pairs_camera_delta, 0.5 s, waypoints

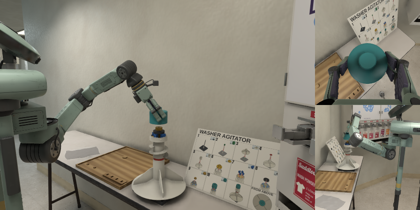R 5 43 964, 56 79 23, 18 16 -97, 83. Base. Camera 1305, 0 -99 -16

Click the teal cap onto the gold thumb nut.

position x=+1 y=+12 z=-7 rotation rx=-0.1 ry=+0.2 rz=-0.1 grip=-13 | base forward=+0 left=+0 turn_left=+0.0
